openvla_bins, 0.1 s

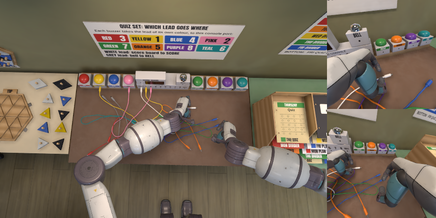R 285 130 1074, -29 24 93, 54 -76 36, 10, tips 24 37 133, 26 80 136, 9 54 92. L 160 -4 1227, 43 20 88, -1 98 -21, 11, tips 24 -36 133, 26 -80 135, 9 -55 93. Base. Camera 1236, 1 -22 -98

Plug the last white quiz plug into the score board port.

128 128 128 128 128 128 22 128 128 128 128 128 128 128 128 128 134 127 134 129 128 127 22 128 128 128 128 128 128 128 128 128 128 128 128
